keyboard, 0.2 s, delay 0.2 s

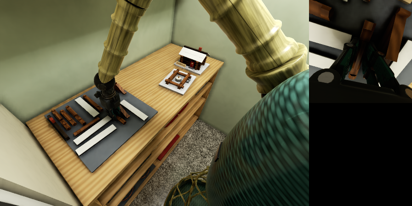R -203 607 483, 0 100 1, 62 -1 79, 19. Base. Camera 639, 2 73 69, 100 -3 0

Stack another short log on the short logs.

> d7 r36 w7 x9
